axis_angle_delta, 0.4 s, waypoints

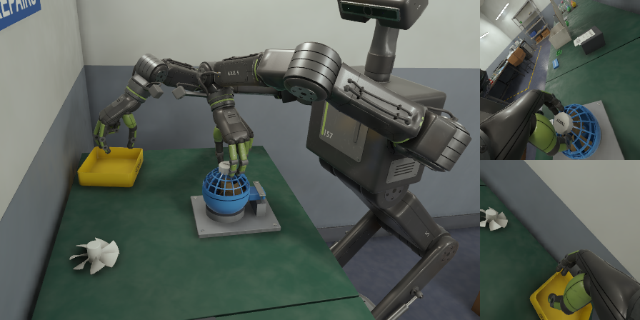R 602 -293 931, -1 -1 -100, 100 0 -1, 44, tips 15 18 124, 23 76 125, 6 76 125, -10 40 66, -22 39 59. L 388 -64 946, 0 0 -100, 10 -99 -1, 48, tips 15 -15 124, 24 -78 125, 6 -78 125, -10 -41 65, -21 -39 59. Camera 755 671 1381, -43 -78 -45, -89 45 6

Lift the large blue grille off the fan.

right position: 0.0 0.0 0.0; gripper: 4.4; thumb: 0.0 0.0 0.0; index: 0.0 0.0 0.0; middle: 0.0 0.0 0.0; ring: 0.0 0.0 0.0; little: 0.0 0.0 0.0
left position: -0.1 0.0 0.0; rotation: -0.01 0.02 -1.00 19.7; gripper: 4.8; thumb: 0.0 0.0 0.0; index: 0.0 0.0 0.0; middle: 0.0 0.0 0.0; ring: 0.0 0.1 0.2; little: 0.0 0.0 0.1
